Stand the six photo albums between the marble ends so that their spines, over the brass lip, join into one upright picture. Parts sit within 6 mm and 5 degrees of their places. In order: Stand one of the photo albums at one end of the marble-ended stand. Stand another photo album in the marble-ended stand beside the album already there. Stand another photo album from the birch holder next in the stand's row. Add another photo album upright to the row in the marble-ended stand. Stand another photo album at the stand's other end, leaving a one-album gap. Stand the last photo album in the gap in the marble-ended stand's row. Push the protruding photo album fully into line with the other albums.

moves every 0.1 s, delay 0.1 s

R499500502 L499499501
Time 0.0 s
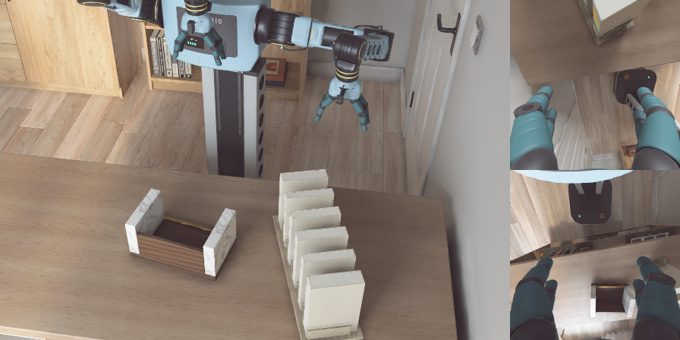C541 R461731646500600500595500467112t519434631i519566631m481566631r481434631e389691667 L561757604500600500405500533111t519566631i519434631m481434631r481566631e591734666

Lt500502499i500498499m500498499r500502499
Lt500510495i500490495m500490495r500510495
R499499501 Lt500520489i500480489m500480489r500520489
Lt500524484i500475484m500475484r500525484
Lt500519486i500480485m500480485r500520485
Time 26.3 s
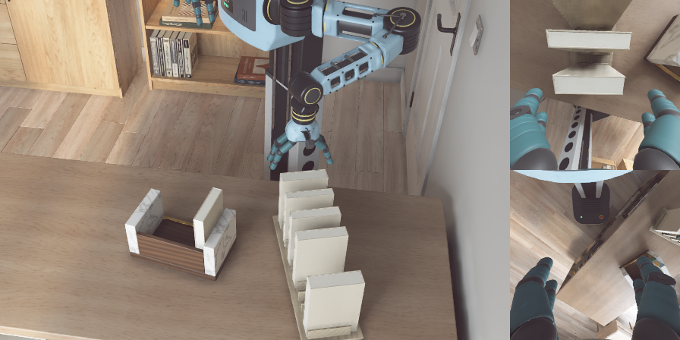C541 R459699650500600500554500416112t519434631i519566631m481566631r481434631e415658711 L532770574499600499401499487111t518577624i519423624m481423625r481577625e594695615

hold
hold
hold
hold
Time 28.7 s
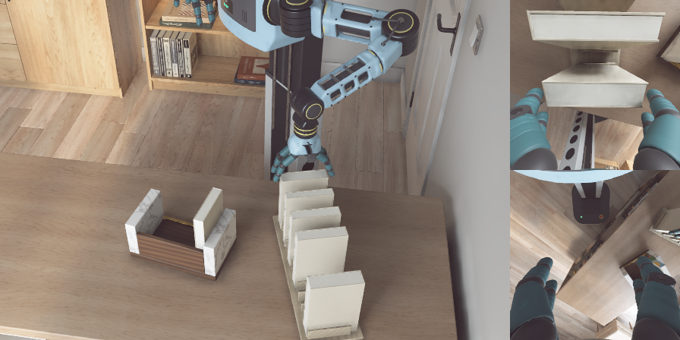C541 R459699650500600500554500416112t519434631i519566631m481566631r481434631e415659711 L533780574500600500401500486111t518572628i519427627m481427627r481573627e593695611

Lt500494502i500501500m500513504r500487504
Lt500501499i500499499m500512501r500488501
Lm500513500r500487500
Lm500511500r500488500
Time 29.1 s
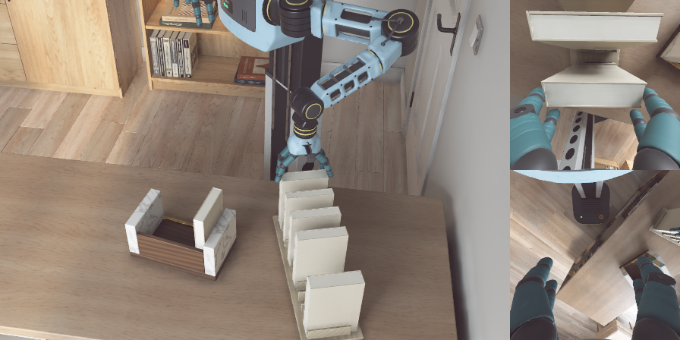C541 R459699650500600500554500416112t519434631i519566631m481566631r481434631e415659711 L533780574500600499401500486111t518571628i519427627m481443631r481558631e593695611

Lt500501500m500512500r500488500
Lm500512500r500488500
Lm500512500r500488500
Lm500512500r500488500
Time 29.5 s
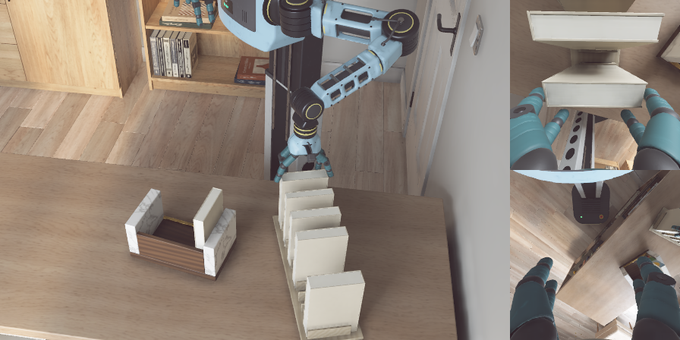C541 R459699650500600500554500416112t519434631i519566631m481566631r481434631e415659711 L533780574500600499401500486111t518572628i519427627m481456631r481544631e593695611

Lt500497501m500501500r500499500
Lt500486505i500517506m500514499r500486499
Lt500475507i500535509m500528494r500472494
Lt500467507i500547507m500539488r500461488
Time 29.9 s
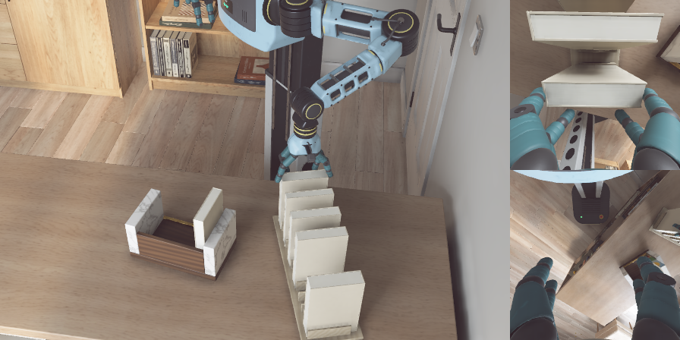C541 R459699650500600500554500416112t519434631i519566631m481566631r481434631e415659711 L533780574500600499401500486111t518569629i519429628m481471631r481529630e593695611

Lm500529490r500471490
Lt500466506i500550507m500517493r500483493
Lm500505499r500495499
hold
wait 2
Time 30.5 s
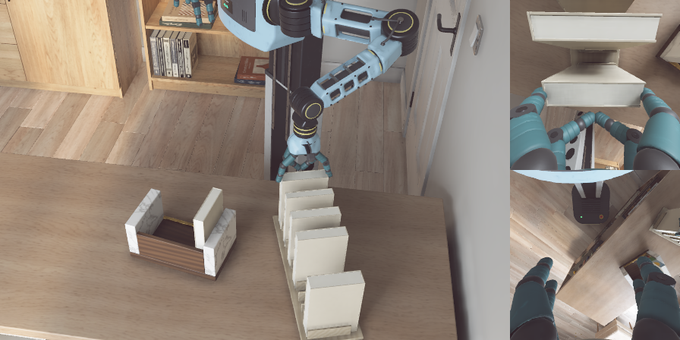C541 R459699650500600500554500416112t519434631i519566631m481566631r481434631e415659711 L532780574500600499401500486111t518567630i519429628m481494625r481506624e593695611

L501493501
L501484501
L500468501e505498512
L500454502e506499516
L500441503e506499517
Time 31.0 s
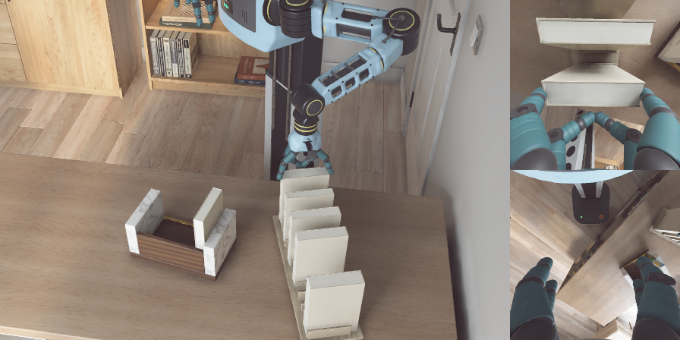C541 R459699649500600500554500416112t519434631i519566631m481566631r481434631e415659711 L533773574500600500401500486111t518566630i519429628m481494625r481506625e594695615

Re501499499 L500435503t500471502i500550501m500510495r500490495e504500512
Re501499500 L501436502t500481494i500529491e502501507
Re501500500 L501439501t500516496i500492496m500473507r500527507e500502501
L501457501t500510497
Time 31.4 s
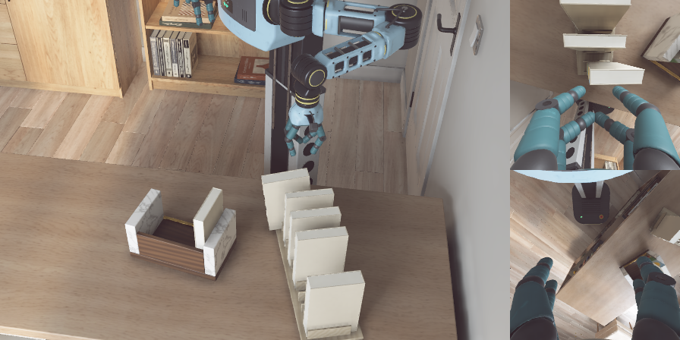C541 R459699650500600500554500416112t519434631i519566631m481566631r481434631e415658711 L533751574500600499401500486024t518526632i519486631m481494625r481506625e595695619

L500477501t500501499i500486501m500478506r500522506
Lt500493499i500491500m500488501r500513501
hold
hold
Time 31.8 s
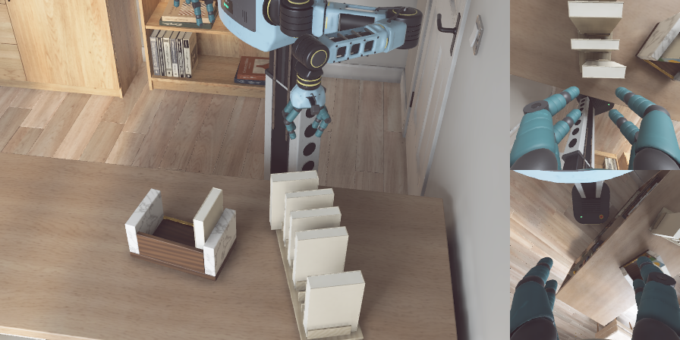C541 R459699650500600500554500416112t519434631i519566631m481566631r481434631e415658711 L533743574500600499401500486048t518533631i519469632m481470631r481531631e595695618

L499505501t500507500i500492500m500491500r500508500
L498512501t500519500i500481500m500480500r500519500
L496516501t500529500i500470500m500470500r500530500
L496517502t500535494i500463494m500463494r500537494
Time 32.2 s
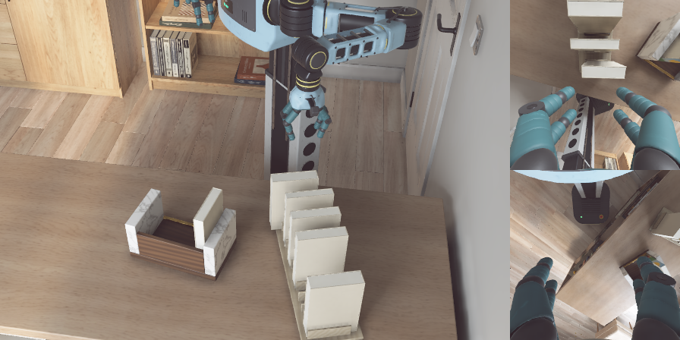C541 R459699650500600500554500416112t519434631i519566631m481566631r481434631e415658711 L532746574500600500401500486072t518545632i519457632m481457632r481543631e595695617

L496517501t500526493i500471492m500471493r500529493
L496518502
L496518501
L496517501t500502499m500497498e499503495
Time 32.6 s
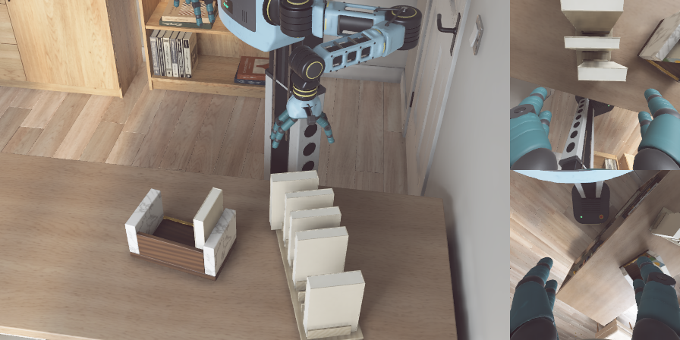C541 R459699650500600500554500416112t519434631i519566631m481566631r481434631e415658711 L531752574500600500401500486111t518576625i519425626m481425626r481575626e594694615

L496517501r500501499
L496517501
L496518501500501500500
L496517502
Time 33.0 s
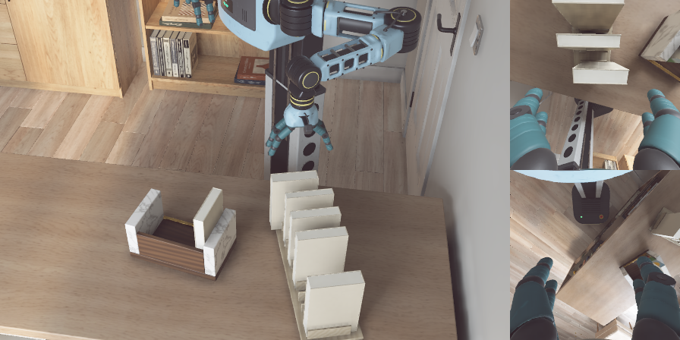C541 R459699650500600500554500416112t519434631i519566631m481566631r481434631e415658711 L529759573500600500401500486111t518577625i519423625m481423625r481577625e593694613

L496517501
L496517501
L496517501
L496517501
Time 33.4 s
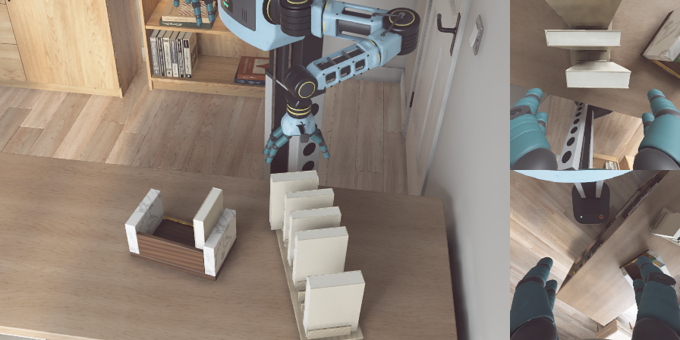C541 R459699650500600500554500416112t519434631i519566631m481566631r481434631e415658711 L528764573501600500401501487111t518577625i519423625m481423624r481577625e592694611

L496514501e497503493
L497511502e499504496
L498506502
hold
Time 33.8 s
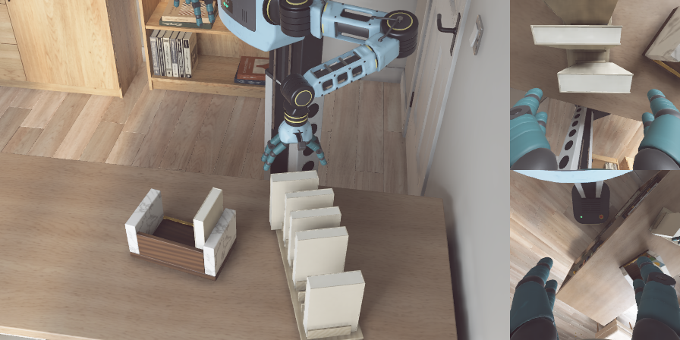C541 R459699650500600500554500416112t519434631i519566631m481566631r481434631e415658711 L526770573500600500401500487111t518577625i519423625m481423624r481577625e591695608

hold
hold
L501508501
L501516501
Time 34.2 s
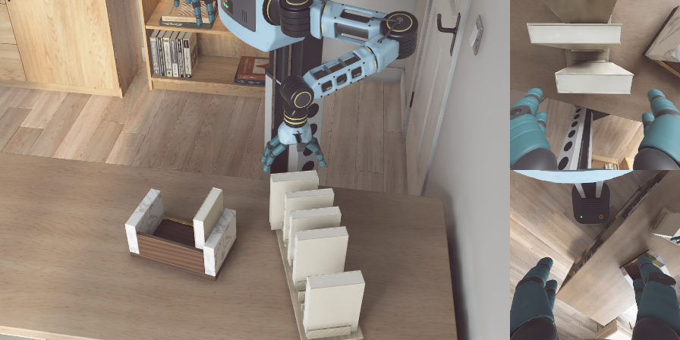C541 R459699650500600500554500416112t519434631i519566631m481566631r481434631e415658711 L526771573500600500401500487111t518577625i519423625m481423624r481577625e591695608

L501522500
L501523501500501501500
L501518501
L500511502
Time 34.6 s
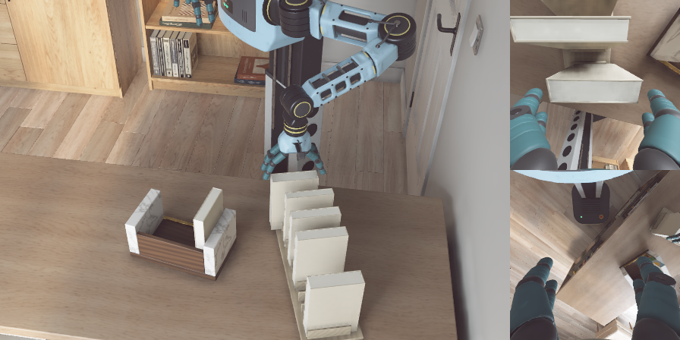C541 R459699649500600500554500416112t519434631i519566631m481566631r481434631e415658711 L526779573500600500401500488111t518577625i519423625m481423624r481577625e590695605

L500504502
hold
hold
Lt500492505i500505504m500506504r500494504
Lt500486507i500511507m500512507r500488507
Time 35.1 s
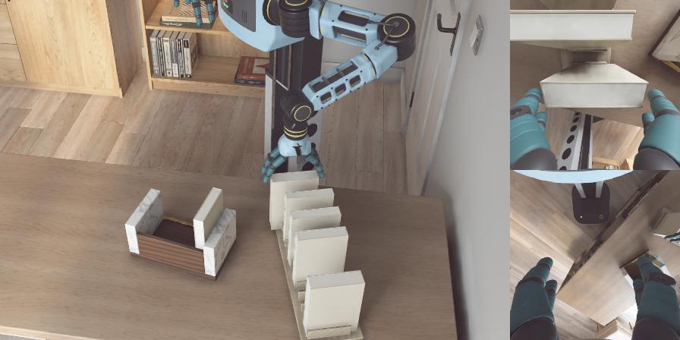C541 R459699650500600500554500416112t519434631i519566631m481566631r481434631e415658711 L526780573500600500401500488111t518577625i519423625m481423624r481577625e589695605

Lt500486505i500512506m500512506r500488506
Lt500497501i500501501m500512504r500488504
Lt500501500i500501500m500511502r500489502
Lt500503499m500513500r500487500
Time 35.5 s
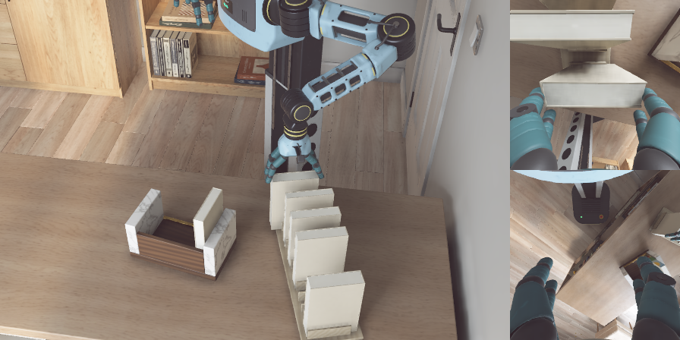C541 R459699650500600500554500416112t519434631i519566631m481566631r481434631e415658711 L526780573500600500401500488111t518569629i519426627m481434631r481565631e589695605

Lm500512500r500489500
Lm500511499r500490499
Lm500511500r500489500
Lm500512500r500489500
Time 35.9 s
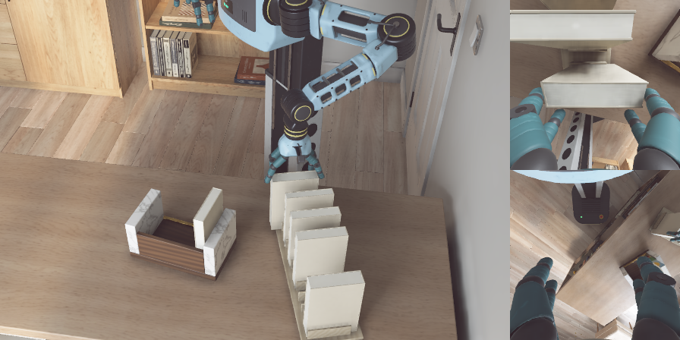C541 R459699650500600500554500416112t519434631i519566631m481566631r481434631e415658711 L526780573500600500401500488111t518573628i519426627m481449631r481552631e589695605

Lm500512500r500488500
Lm500512500r500488500
Lt500494503i500510504m500506500r500494500
Lt500483505i500526508m500519497r500481497
